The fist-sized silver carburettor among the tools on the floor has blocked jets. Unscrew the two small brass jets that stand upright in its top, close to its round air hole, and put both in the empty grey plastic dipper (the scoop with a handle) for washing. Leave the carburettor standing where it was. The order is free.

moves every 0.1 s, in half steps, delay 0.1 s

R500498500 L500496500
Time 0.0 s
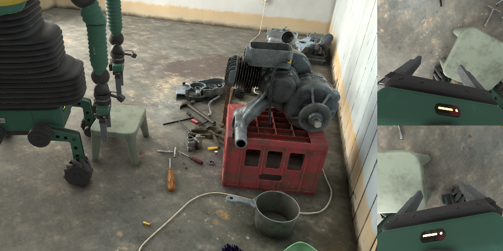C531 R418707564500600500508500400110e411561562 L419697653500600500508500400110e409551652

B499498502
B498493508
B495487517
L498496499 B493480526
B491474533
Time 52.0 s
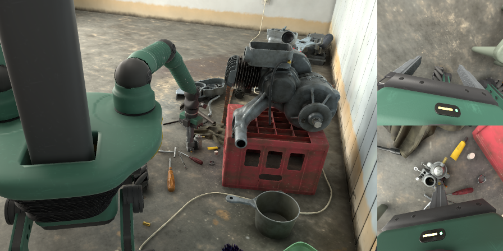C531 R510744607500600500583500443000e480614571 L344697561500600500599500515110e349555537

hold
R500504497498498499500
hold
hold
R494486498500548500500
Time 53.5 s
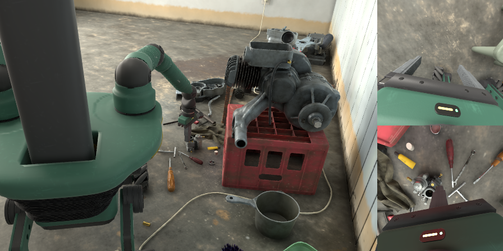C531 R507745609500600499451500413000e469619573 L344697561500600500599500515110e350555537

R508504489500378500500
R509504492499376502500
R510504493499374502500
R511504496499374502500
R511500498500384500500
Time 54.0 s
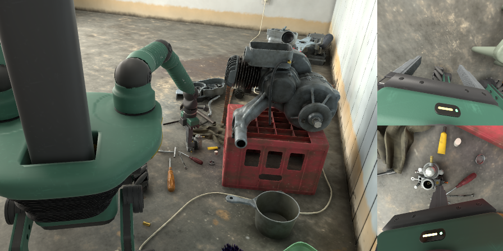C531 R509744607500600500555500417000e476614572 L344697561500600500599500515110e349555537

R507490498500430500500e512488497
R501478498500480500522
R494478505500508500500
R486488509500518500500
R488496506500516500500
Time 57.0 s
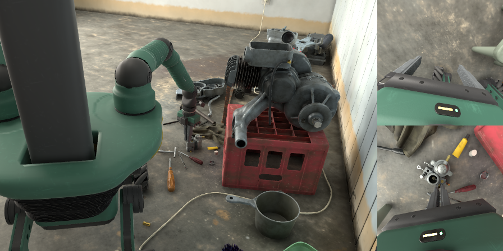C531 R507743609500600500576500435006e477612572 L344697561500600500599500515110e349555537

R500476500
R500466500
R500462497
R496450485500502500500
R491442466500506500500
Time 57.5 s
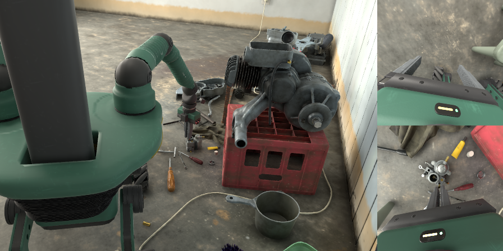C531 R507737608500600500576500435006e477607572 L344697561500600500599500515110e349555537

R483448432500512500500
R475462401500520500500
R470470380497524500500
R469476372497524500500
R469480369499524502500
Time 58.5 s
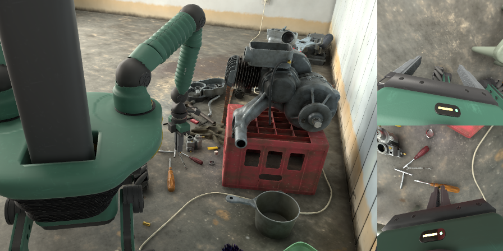C531 R497722554500600500549500413006e509576549 L344697561500600500599500515110e349555537

R555494381500516500500e585506381
R560494380500514500500e569500375
R563494380498514499500e550496377
R563494380498514499500e533492380
R563494380498516499500e519488384
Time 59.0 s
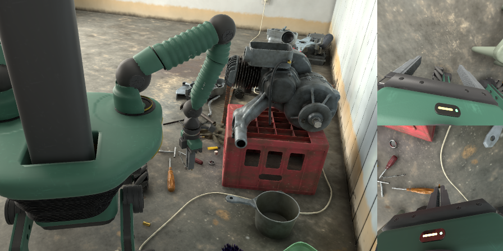C531 R510720523500600500537500407006e529576517 L344697561500600500599500515110e349555537

R563494380500516500500e507488390
R563494380500514500500e498488396
R563494380498514499500e491490403
R562494381498514499500
R564494385500514500500
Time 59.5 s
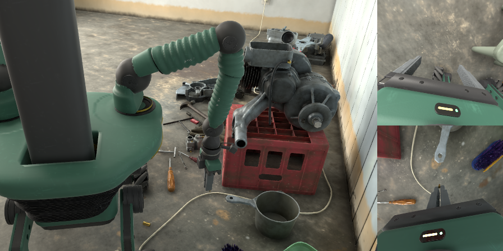C531 R527720491500600500524500403006e531573487 L344697561500600500599500515110e349555537

R568494403500516500500
R577494431498518499500
R593496480498520499500
R606496525498524499500
R614498555498526499500
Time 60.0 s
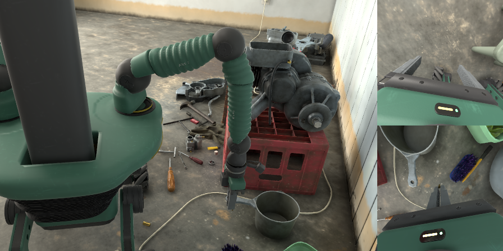C531 R547719470500600500509500400006e529575477 L344697561500600500599500515110e349555537

R615498564500526497500
R616498565501526498500
R612496561501524498500
R593496553500520497500
R568496539500516497500
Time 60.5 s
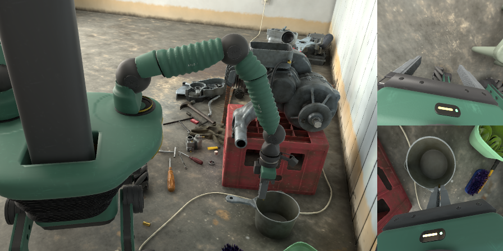C531 R577719486499600500485500401006e536585497 L344697561500600500599500515110e349555537

R539496522
hold
hold
hold
R506526502
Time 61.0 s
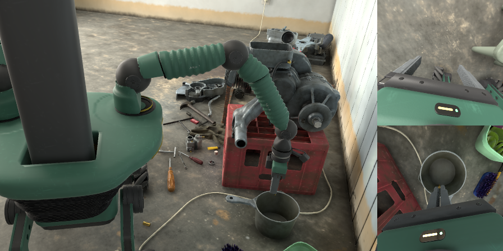C531 R586719491500600500478500402006e537590502 L344697561500600500599500515110e349555537

R512558507500500497500
R512582507
R511586506499500494500
R508588503
R503586502
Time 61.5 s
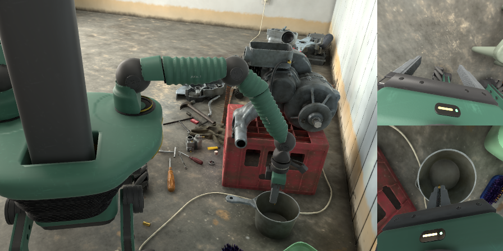C531 R589734492501600499478499402006e539606502 L344697561500600500599500515110e349555537

R500574500
R500558500
R500536500
R500520500
hold
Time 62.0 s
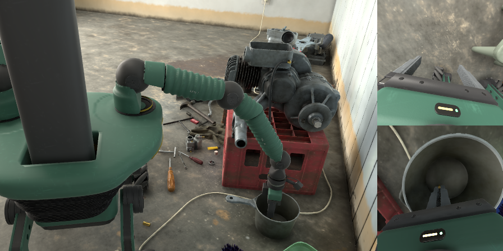C531 R589753493502600499478499402006e537625500 L344697561500600500599500515110e349555537

hold
hold
R500498500500500500516
hold
hold
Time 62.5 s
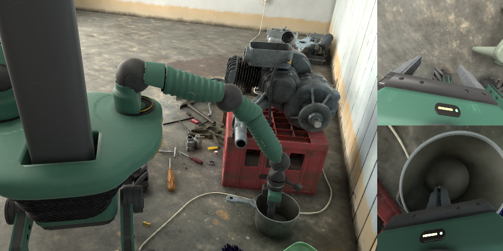C531 R589754493503600499478500402014e537626500 L344697561500600500599500515110e349555537

hold
R500474500
R500436500
R500400500
R497378498
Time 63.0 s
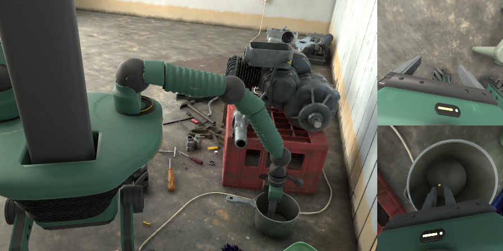C531 R589746493503600499478500402022e538620501 L344697561500600500599500515110e349555537

R483382490502500501497
R460402477
R430434460500502503493
R402462447
R385482436502502504495
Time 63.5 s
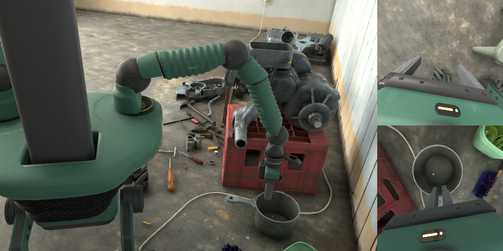C531 R579722487503600499478500403013e537589499 L344697561500600500599500515110e349555537

R381488433
R379488434499502504500
R380488440
R390490467500502503493
R403490509
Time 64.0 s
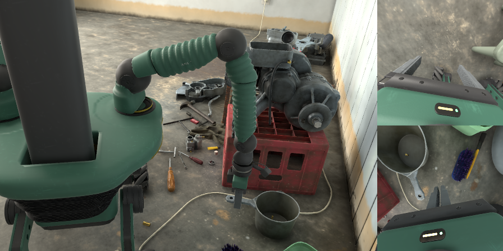C531 R547719471501600499476500403000e531576480 L344697561500600500599500515110e349555537

R416490555
R427490590500500503500
R433492612
R438492619
R437490620500502500500
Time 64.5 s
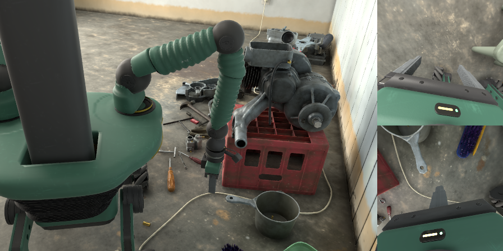C531 R527717491500600500476500403000e529571483 L344697561500600500599500515110e349555537

R437490620
R435490619
R437492620
R437492620e483508602
R435490619502502501500e471504601
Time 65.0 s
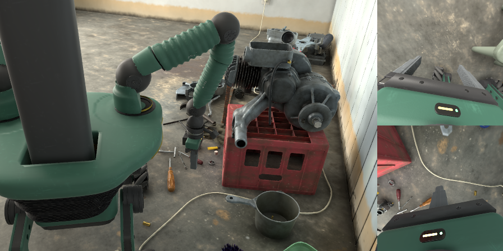C531 R510716523500600499475499403000e529572509 L344697561500600500599500515110e350555537

R438490619e458500606
R443490622e440496610
R459496622e429494604
R484502621e419496597
R511508626503502500500e449512567
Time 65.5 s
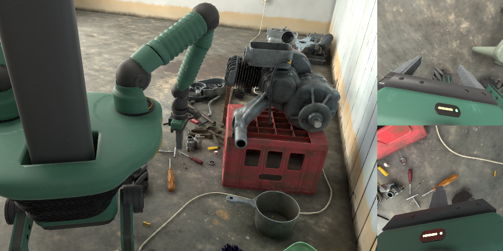C531 R497715555500600499474499403000e516572538 L344697561500600500599500515110e350555537

R529512632e504542525
R538516629
R543518625
R546518622500502500500
R544520618
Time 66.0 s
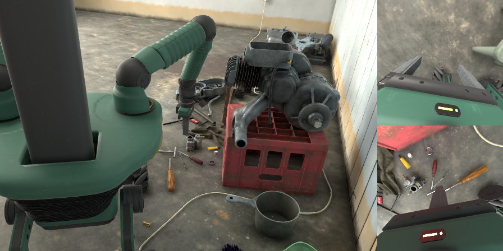C531 R505720589500600499473499404000e515584547 L344697561500600500599500515110e350555537

R537530598
R526546565503502500500
R515552534
R508548513
R504532501
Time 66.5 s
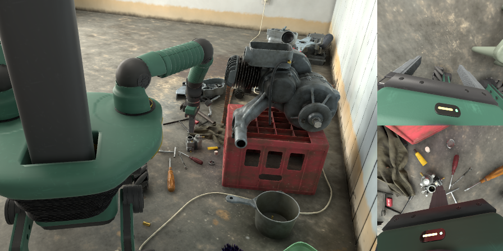C531 R512731608499600499472499404000e515606552 L344697561500600500599500515110e349555537

R504512498
hold
R501496498
hold
R497510500
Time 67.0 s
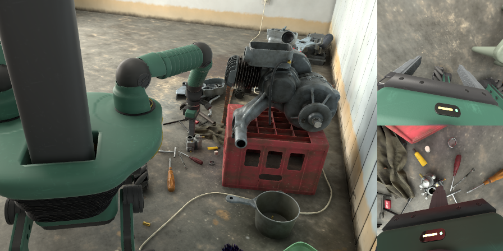C531 R512734608500600500472500404000e514610553 L344697561500600500599500515110e349555537

R495534504
R492548504
R493544502
R496532502
R499524502
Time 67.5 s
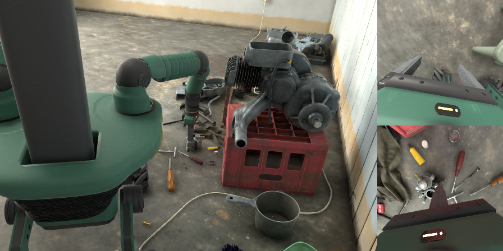C531 R511744609499600500472500404000e512618554 L344697561500600500599500515110e349555537

R500516500501500498500
R500514500
hold
hold
R500520500
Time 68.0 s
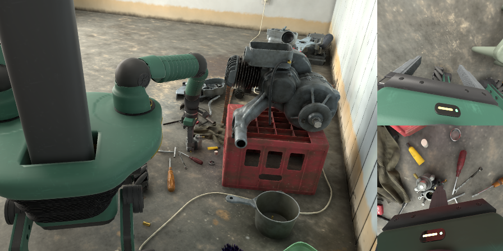C531 R510745609500600500472500404000e510621555 L344697561500600500599500515110e349555537

R500522500500496500500
R501522498500480500500
R502522497499460502500
R504522495500438503500
R506522495500420503500
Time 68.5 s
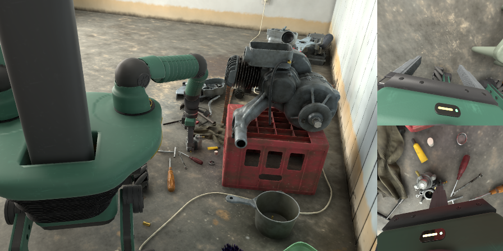C531 R511745608501600500491500400000e511622554 L344697561500600500599500515110e349555537

R508520496499404502500e504522488
R511518496499392502500e503524492
R511514498499384502500
R512510501500380500500
R510508503500378500500
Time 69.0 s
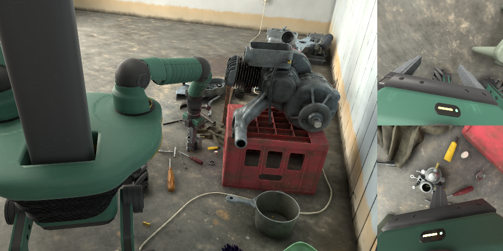C531 R514745608500600500575500434000e514624551 L344697561500600500599500515110e350555537

R509504504498392499500
R500488500498476499500
R492474494500566500500
R489472494501612498500e501458508
R488484496500620500500e492470514
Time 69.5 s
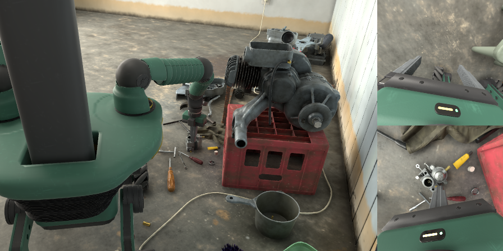C531 R514743608500600500587500450000e516623549 L344697561500600500599500515110e350555537

R486494499500622500500
R486500502500624500500
R489514504500624500500
R491526506500606500500
R497520500500522500500
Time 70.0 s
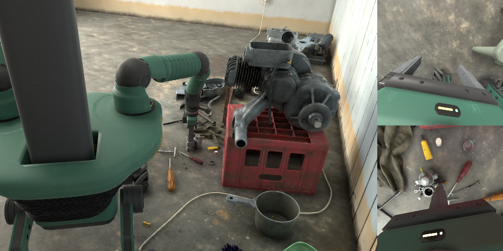C531 R511744608500600500494500400000e512619553 L344697561500600500599500515110e349555537

R506506495500432500500
R510504493500386500500
R512504494500376500500
R513504500500374500500e507514488
R512504501500374500500
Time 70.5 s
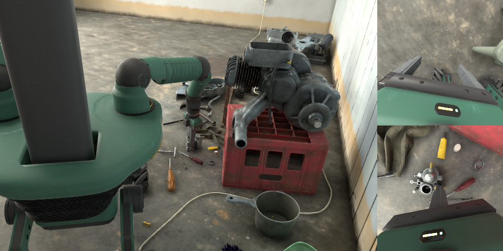C531 R513745607500600500557500418000e514622551 L344697561500600500599500515110e349555537

R512504504500376500500
R509502504500392500500
R500488500500474500500
R492472494500564500500
R489472494498610499500
